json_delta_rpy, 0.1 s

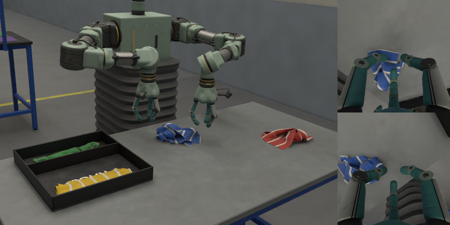R 392 -176 95, 1 0 -100, -97 -23 -1, 34, tips 0 -25 147, 22 12 147, -22 12 146. L 531 3 87, 0 0 -100, 100 0 0, 35, tips 0 26 147, 22 -13 147, -22 -13 147. Base. Camera 1636 -984 655, -76 56 -34, 58 81 4

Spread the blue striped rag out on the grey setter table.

{"right": {"position": {"x": -0.6, "y": 0.1, "z": 0.8}, "rotation": {"roll": 0.3, "pitch": 0.0, "yaw": -0.3}}}
